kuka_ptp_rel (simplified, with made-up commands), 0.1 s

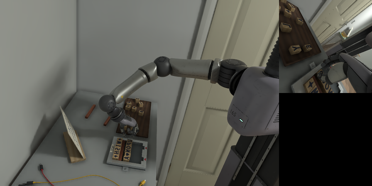R joints 80 42 73 69 111 101 27, 434 -238 855, -5 1 -100, -100 5 5, 18, tips 13 24 104, 20 55 105, 5 56 105, -8 34 55. Torso joints 823. Base. Camera 681 500 1495, -30 -82 -48, -95 27 14

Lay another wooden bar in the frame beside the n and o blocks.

PTP_REL {A1 0.46, A2 -0.22, A3 -0.78, A4 0.13, A5 -1.90, A6 0.42, A7 -3.58}
GRIP(20.7)
